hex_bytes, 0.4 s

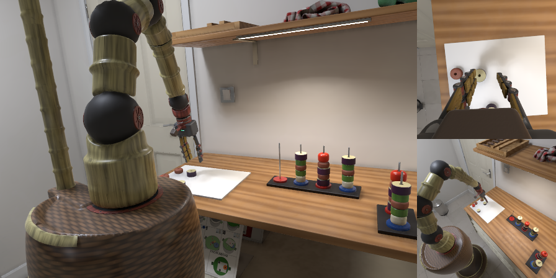R -95 380 1273, 14 97 21, 85 0 -53, 54. Base. Camera 482, -2 23 97, 100 8 0

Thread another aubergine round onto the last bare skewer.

7956FF93E80581B7D997A800800800
